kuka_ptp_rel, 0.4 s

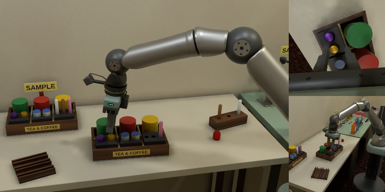R joints 41 41 14 70 -9 63 -8, 588 -352 923, 11 -4 -99, -33 -94 0, 35. Torso joints 420. Camera 745 754 1573, -21 -87 -44, -97 23 2

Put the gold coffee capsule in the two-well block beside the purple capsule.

PTP_REL {A1 -0.35, A2 11.49, A3 -1.52, A4 -21.96, A5 -0.96, A6 15.64, A7 -4.10}
GRIP(26.2)
